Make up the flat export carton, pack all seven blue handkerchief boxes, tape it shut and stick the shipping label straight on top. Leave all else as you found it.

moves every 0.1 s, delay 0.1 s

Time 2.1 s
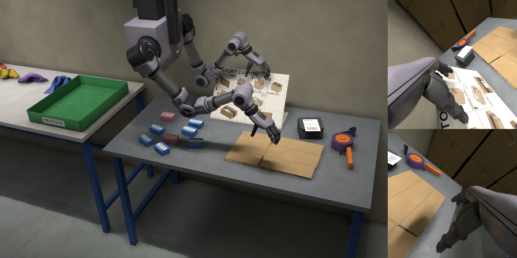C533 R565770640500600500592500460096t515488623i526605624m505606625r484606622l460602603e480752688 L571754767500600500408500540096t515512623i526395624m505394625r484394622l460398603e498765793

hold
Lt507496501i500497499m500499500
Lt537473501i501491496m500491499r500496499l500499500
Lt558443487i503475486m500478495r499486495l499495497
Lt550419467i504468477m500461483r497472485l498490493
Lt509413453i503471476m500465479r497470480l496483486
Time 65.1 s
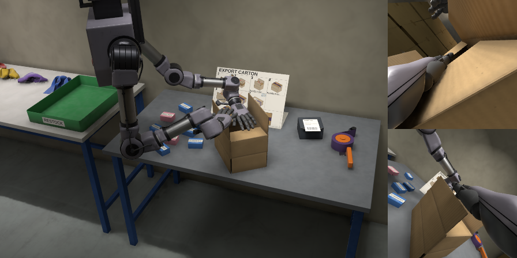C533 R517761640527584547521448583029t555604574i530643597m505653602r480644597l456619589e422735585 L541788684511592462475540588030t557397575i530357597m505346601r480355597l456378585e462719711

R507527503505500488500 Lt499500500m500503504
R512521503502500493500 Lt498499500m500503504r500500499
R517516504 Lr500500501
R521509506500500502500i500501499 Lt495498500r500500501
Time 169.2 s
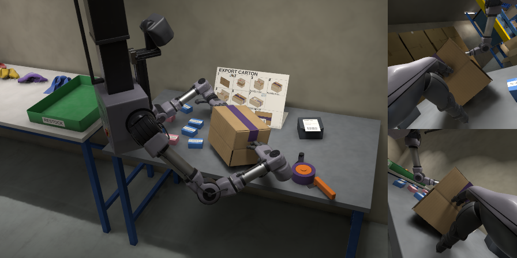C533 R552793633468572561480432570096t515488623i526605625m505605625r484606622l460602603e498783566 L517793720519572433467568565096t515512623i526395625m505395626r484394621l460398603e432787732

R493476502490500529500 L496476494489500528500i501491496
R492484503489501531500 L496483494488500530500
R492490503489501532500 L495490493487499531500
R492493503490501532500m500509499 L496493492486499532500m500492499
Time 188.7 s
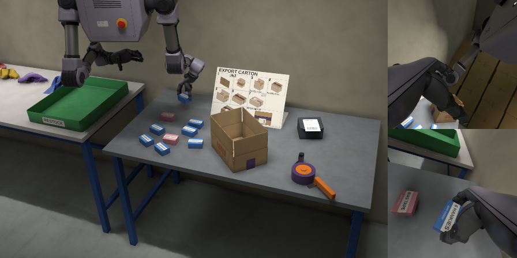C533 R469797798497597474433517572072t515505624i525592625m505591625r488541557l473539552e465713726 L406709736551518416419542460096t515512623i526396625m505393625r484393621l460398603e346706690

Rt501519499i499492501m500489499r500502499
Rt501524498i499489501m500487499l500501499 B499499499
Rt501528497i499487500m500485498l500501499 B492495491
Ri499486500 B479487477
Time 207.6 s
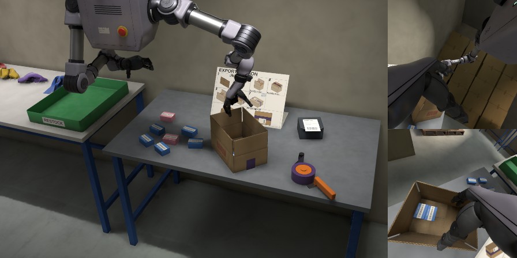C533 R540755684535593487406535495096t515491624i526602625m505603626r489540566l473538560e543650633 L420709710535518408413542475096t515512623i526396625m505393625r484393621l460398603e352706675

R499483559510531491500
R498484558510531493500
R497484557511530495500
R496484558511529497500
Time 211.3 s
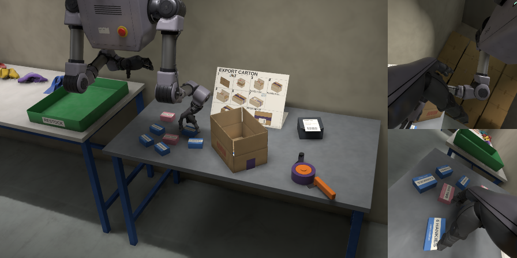C533 R477798708509598483417517553096t515491624i526602625m505603626r489540566l473538560e459709645 L420709710535518408413542475096t515512623i526396625m505393625r484393621l460398603e352706675

B507523493
B511536489
B514547486
B517556483
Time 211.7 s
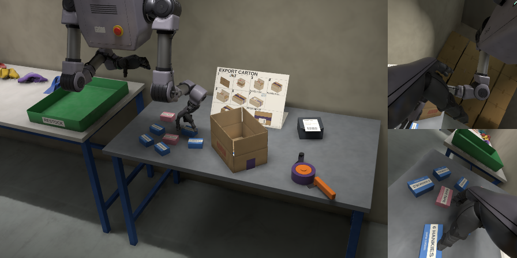C533 R471798711509598483418517555096t515491624i526602625m505603626r489540566l473538560e452709649 L414710715533518407412542477096t515512623i526396625m505393625r484393621l460398603e346706681

B519562481
B519563480
B519563480
B519561480
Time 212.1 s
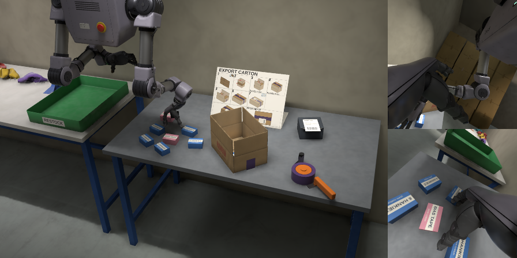C533 R450798725508598483421517559096t515491624i526602625m505603626r489540566l473538560e424709666 L393709733528518406411542482096t515512623i526396625m505393625r484393621l460398603e320706706

B517556483
B514547485
B511537488
B508525492
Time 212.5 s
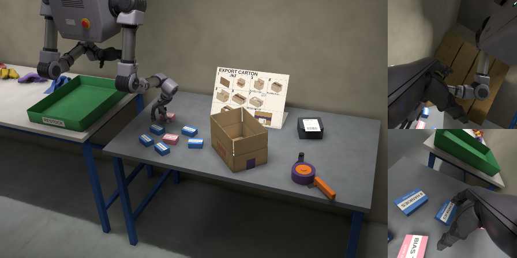C533 R434798737507598482424517563096t515491624i526602625m505603626r489540566l473538560e410709676 L378709746524518405410542486096t515512623i526396625m505393625r484393621l460398603e307706720

B504512497
hold
hold
hold
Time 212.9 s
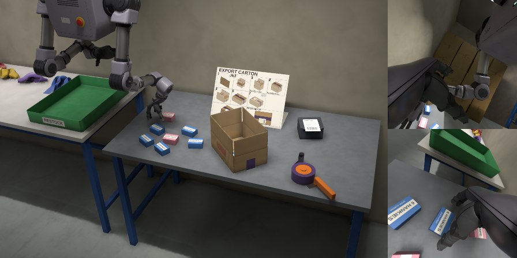C533 R429798741507598482425517564096t515491624i526602625m505603626r489540566l473538560e404709681 L374709751522518404410542487096t515512623i526396625m505393625r484393621l460398603e302706725

hold
hold
hold
R501500500
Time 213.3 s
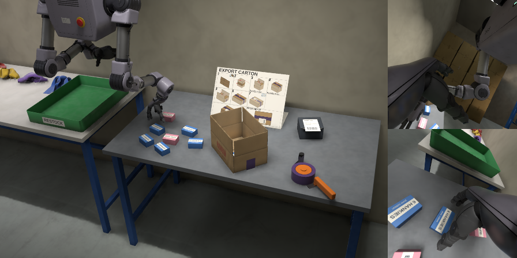C533 R430798740507598482425517564096t515491624i526602625m505603626r489540566l473538560e404709680 L374709751522518404410542487096t515512623i526396625m505393625r484393621l460398603e302706725

R501500499
R502500499
hold
R501500500
hold
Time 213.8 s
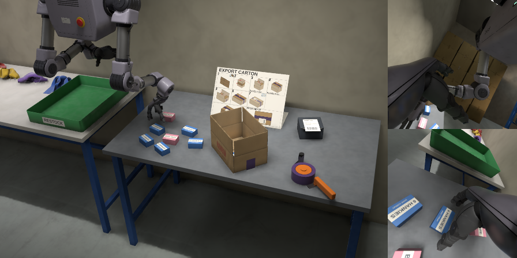C533 R430798740507598482425517564096t515491624i526602625m505603626r489540566l473538560e405709680 L374709751522518404410542487096t515512623i526396625m505393625r484393621l460398603e302706725

hold
hold
R499511501
R498522502
R497532503
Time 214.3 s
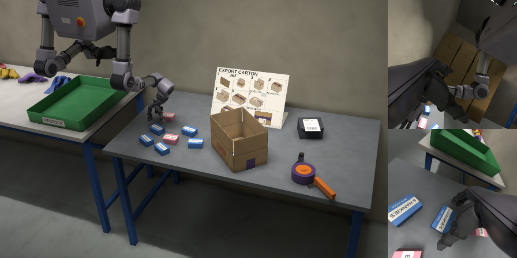C533 R430801740507598482425517564096t515491624i526602625m505603626r489540566l473538560e405709681 L374710751522518404410542487096t515512623i526396625m505393625r484393621l460398603e302706725

R497535502500501500500t500502500i500498500m500499499
R499528501t500506500i499494500m500496499
R500517501t500509500i499492500m500493500
R500507500t500510500i499490500m500490500
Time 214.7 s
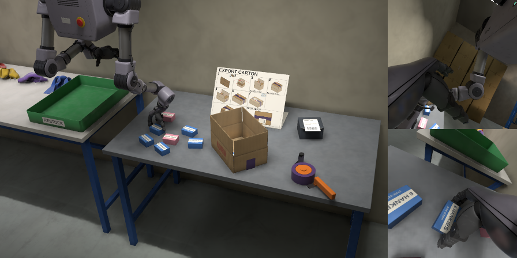C533 R429813741507598482425517564088t515496624i525597626m505600625r489540566l473538560e408711688 L374709751522518404410542487096t515512623i526396625m505393625r484393621l460398603e302706725

Rt500505500i500495500m500489500
R500500499t500505500i500495500m500495500
Rt500503500i500499500m500500501
Rt501518500i500493500m500494500r500500499l500500499
R500500500t502532497i499486500m500486498r500500497l500500497
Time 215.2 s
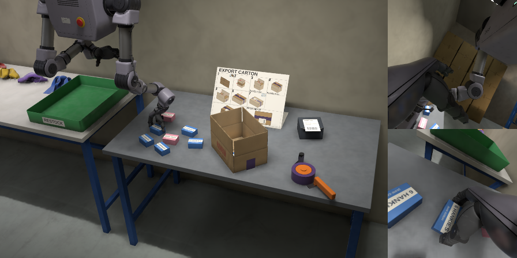C533 R429814741507598482425517564074t515503624i525591625m505592626r489540566l473538559e408712689 L374709751522518404410542487096t515512623i526396625m505393625r484393621l460398603e302706725

Rt502540494i498480500m500481497
Rt502535496i499482500m500483498r500500497
R500497500t502530497i499483500m500484498r500500497l500500498
R500491500t503524498i499486500m500487499l500500498
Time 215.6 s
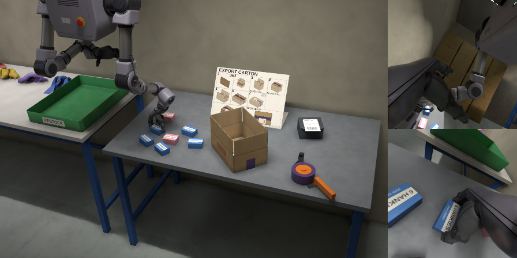C533 R429814741507598482425517564070t514505624i524591625m505591625r489540562l473538557e408712688 L374710751522518404410542487096t515512623i526396625m505393625r484393621l460398603e302706725

R500476500t503520499i499488500m500489499r500500497l500500498
R500462500t503518499i499490500m500490499l500500498
R500461500t502516499i499491500r500501497l500501498
R500469500i499490500m500491499l500501498
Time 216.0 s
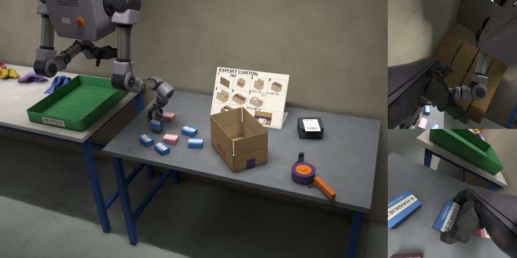C533 R429803741507598482425517564071t515505624i525591625m505591625r489540559l473538554e406710684 L374709751522518404410542487096t515512623i526396625m505393625r484393621l460398603e302706725

R500482501t500515500r500501498l500501498
Rt500514500i499491500m500492499r500501499
Rt501514500i499492500r500501499l500501499
Rt501515500r500502499l500501499
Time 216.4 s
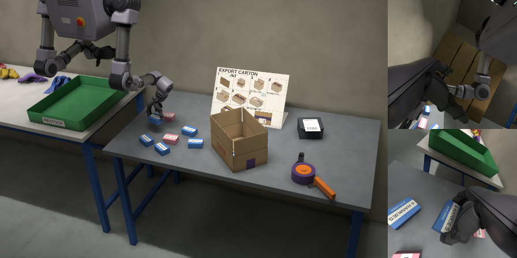C533 R429797741507598482425517564072t515504624i524590625m505590625r488542556l473539552e403709680 L374710751522518404410542487096t515512623i526396625m505393625r484393621l460398603e302706725

Rt502516500
hold
R500496500t501516500
R500490500
R500481501
R500471501
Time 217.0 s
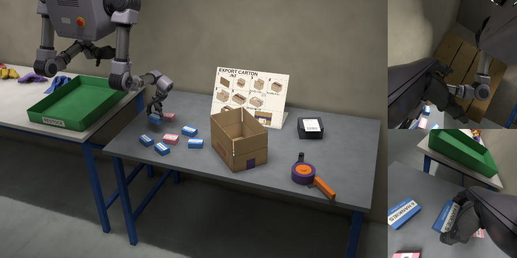C533 R429795741507598482425517564072t515504624i524590625m505591625r488543556l472540551e403708680 L374709751522518404410542487096t515512623i526396625m505393625r484393621l460398603e302706725

R500464501
R500461500
R500465499
R500476498
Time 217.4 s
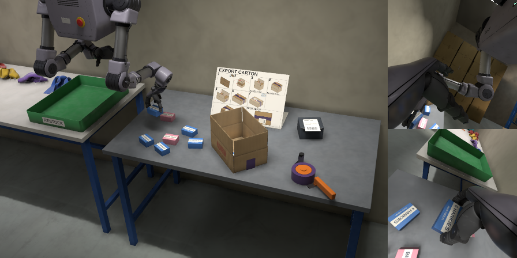C533 R429781741507598482425517564072t515504624i524590625m505591625r488543556l472540551e400706676 L374709751522518404410542487096t515512623i526396625m505393625r484393621l460398603e302706725

R500485499
hold
hold
hold
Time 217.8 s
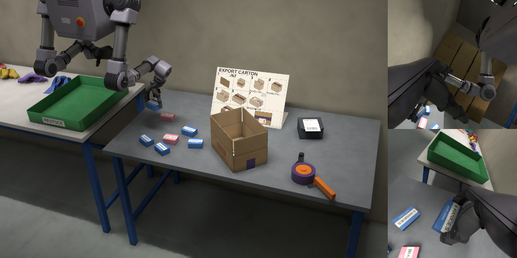C533 R429774741507598482425517564072t515504624i524590625m505591625r488543556l472540551e400706674 L374710751522518404410542487096t515512623i526396625m505393625r484393621l460398603e302706725

B501497496
B506488482
B512477464
B517466447
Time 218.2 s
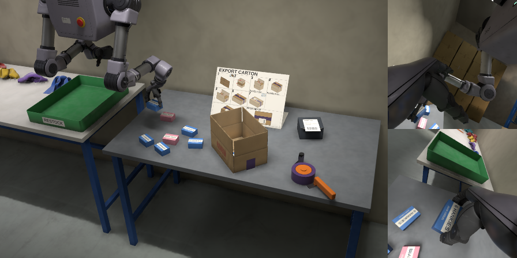C533 R431775740506598482426517566072t515504624i524590625m505591625r488543556l472540551e401706674 L376710751521518404410542489096t515512623i526396625m505393625r484393621l460398603e304706726

B520460438
B521459437
B519463441
B515471452
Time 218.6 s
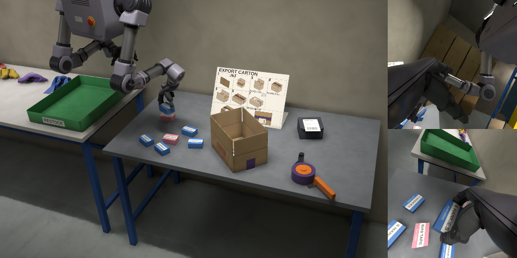C533 R450774728503598481438517577072t515504624i524590625m505591625r488543556l472540551e409706668 L397709748505518402409542504096t515512623i526396625m505393625r484393621l460398603e322706735

B509482470
hold
hold
hold
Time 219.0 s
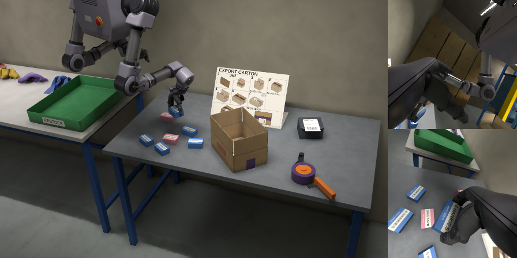C533 R460774720502598481446517582072t515504624i524590625m505591625r488543556l472540551e413706664 L409709744495518402410542512096t515512623i526396625m505393625r484393621l460398603e333706739

hold
hold
hold
R509497499498505499500
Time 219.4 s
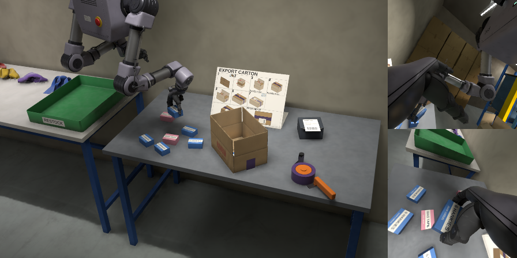C533 R459774720502598481446517582072t515504624i524590625m505591625r488543556l472540551e413706664 L409709744496518402410542512096t515512623i526396625m505393625r484393621l460398603e332706739

R520493497496511498500
R536488495494519497500
R547485494493525496500
R555482495494529495500
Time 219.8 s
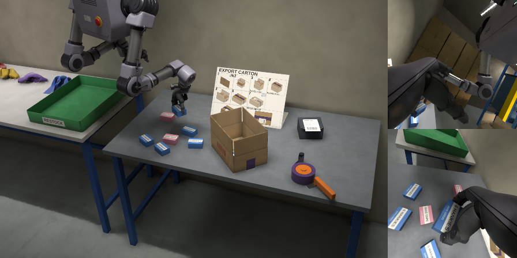C533 R469771719500597474463524590072t515504624i524590625m505591625r488543556l472540551e422707659 L408709744496518402410542512096t515512623i526396625m505393625r484393621l460398603e332706739

R557481497495530494500
R557481497497531494500
R555481498499530494500
R555481497501529494500
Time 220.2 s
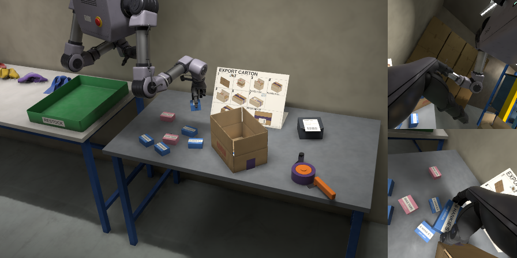C533 R489764718496595469500531595072t515504624i524590625m505591625r488543556l472540551e436706654 L409709744496518402410542512096t515512623i526396625m505393625r484393621l460398603e332706739

R554481495502529495500
R548482485502529495500
R542484472502529496500
R535489458502528497500
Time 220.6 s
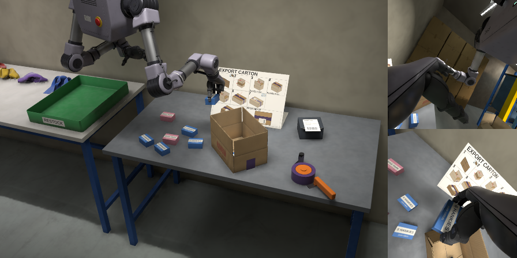C533 R511756716491596474541527587072t515504624i524590625m505591625r488543556l472540551e454700645 L409709745496518402410542512096t515512623i526396625m505393625r484393621l460398603e332706739

R532493450502528498500
R531499450504528499500
R532504452506527499500
R532513458508526500500
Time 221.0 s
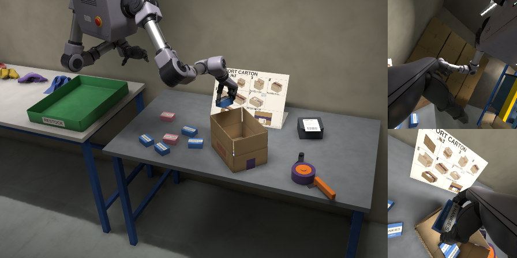C533 R525753698484597482572523565072t515504624i524590625m505591625r488543556l472540551e472675625 L409709744496518402410542512096t515512623i526396625m505393625r484393621l460398603e332706739

R530522466509523500500
R523534476508517500500
R515543485505511500500
R506548496
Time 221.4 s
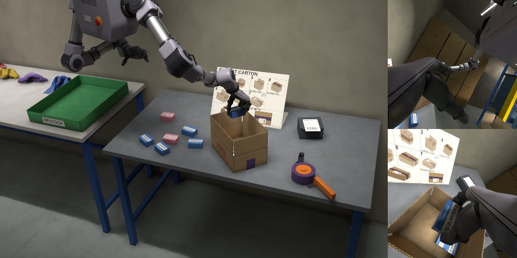C533 R538762684481598499589518542072t515504624i524590625m505591625r488543556l472540551e475669623 L409710744496518402410542512096t515512623i526396625m505393625r484393621l460398603e332706739

R501552501
R499552502
R498554502
R499552503
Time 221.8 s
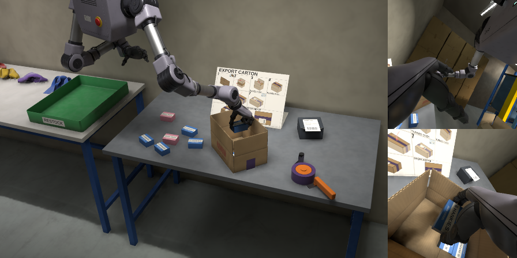C533 R540782682480598502591518538072t515504624i524590625m505591625r488543556l472540551e465690637 L409709744495518402410542512096t515512623i526396625m505393625r484393621l460398603e332706739

R499553503
R500550501
R500544498
R501531496
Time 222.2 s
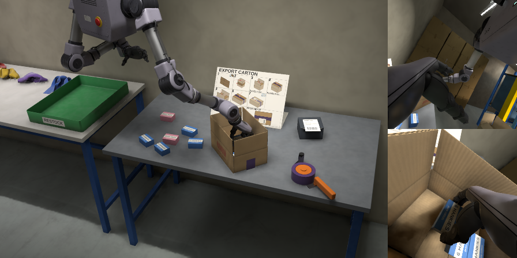C533 R540803682480598502591517538072t515504624i524590625m505591625r488543556l472540551e465702654 L409709744495518402410542512096t515512623i526396625m505393625r484393621l460398603e332706739

R502519494t501512501i500494501m500494500
R502510495t500504500i500498500m500498500
R502505498t500499500i500501500m500501500
hold
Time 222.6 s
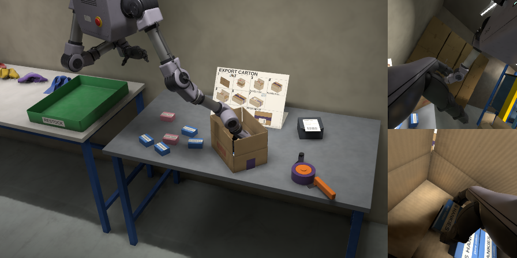C533 R540813680481598502591517538073t515503624i525591625m505591625r488543556l472540551e471704665 L409709744496518402410542512096t515512623i526396625m505393625r484393621l460398603e332706739

R500499500i500501500m500501500
R500493500t500499500i500501500m500501500
R500486499t500498500i500503500m500503500
R500475499t500493500i501506500m500506500r500499503l500499502
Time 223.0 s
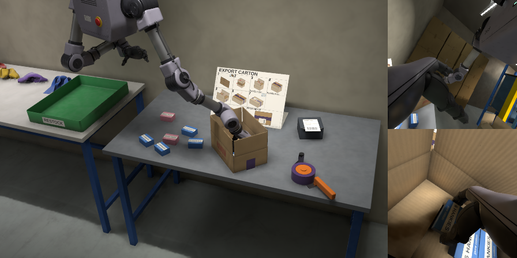C533 R540812680481598501591517538076t515501624i525593625m505593625r488543556l472540551e470704664 L409709744496518402410542512096t515512623i526396625m505393625r484393621l460398603e332706739

R500464499t500498500i500501500m500501500r500497506l500499504
R500453500t501498500i500502500m500503500r500497506l500499504
R501446500t501497500i500504500m500505500r500498506l500499505
R500442500t500494500i500504501m500507500r500499504l500499504
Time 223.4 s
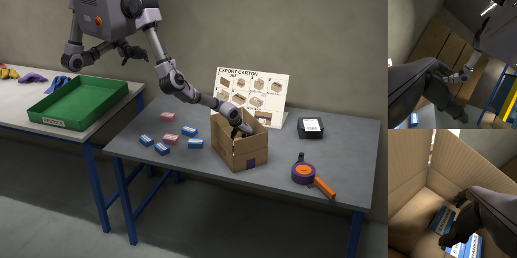C533 R540799680481598501591517538083t515497624i525596625m505596625r489541561l473539554e465700649 L409710744496518402410542512096t515512623i526396625m505393625r484393621l460398603e332706739

R500442500t500495500i500504500r500500503l500499504
R500442500r500500502
R501444500
R500456500501500501500
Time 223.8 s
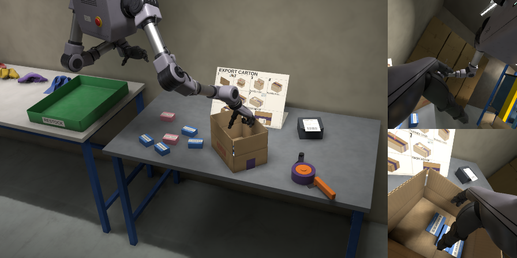C533 R541775680481598501591517538096t515491624i526602625m505603625r489540565l473538559e468683630 L409710744496518402410542512096t515512623i526396625m505393625r484393621l460398603e332706739

R499471501m500499500
R499485501
hold
hold
